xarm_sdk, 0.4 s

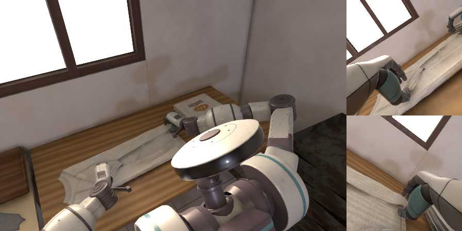R 844 -237 43, 51 0 -86, 86 0 51, 36, tips 22 30 153, 30 86 155, 6 86 154. L 666 219 43, 49 -7 -87, -86 12 -50, 35, tips 21 -30 153, 30 -86 155, 6 -86 155. Base. Camera -186 318 962, 71 -40 -58, -52 -86 -3
right.set_servo_cartesian([844.3, -237.4, 42.6, 149.5, -0.1, 90.2])
right.set_gripper_position(256)
right.move_thumb(21.8, 29.8, 153.3)
right.move_index(29.6, 86.0, 154.6)
right.move_middle(6.0, 86.0, 154.4)
left.set_servo_cartesian([666.1, 219.0, 43.5, -150.2, 0.3, -98.1])
left.set_gripper_position(251)
left.move_thumb(21.2, -30.2, 153.0)
left.move_index(30.0, -85.8, 154.7)
left.move_middle(5.8, -85.8, 154.6)
base.move(0.0, 0.0, 0.0)

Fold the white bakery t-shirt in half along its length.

right.set_servo_cartesian([826.1, -238.2, 51.2, 156.8, -0.2, 90.2])
right.set_gripper_position(255)
right.move_thumb(21.7, 29.9, 153.3)
right.move_index(29.9, 86.6, 154.5)
right.move_middle(5.7, 86.8, 154.6)
left.set_servo_cartesian([652.0, 220.1, 51.6, -159.4, 0.5, -100.0])
left.set_gripper_position(255)
left.move_thumb(21.2, -29.9, 153.7)
left.move_index(30.3, -85.5, 154.7)
left.move_middle(5.9, -85.6, 154.6)
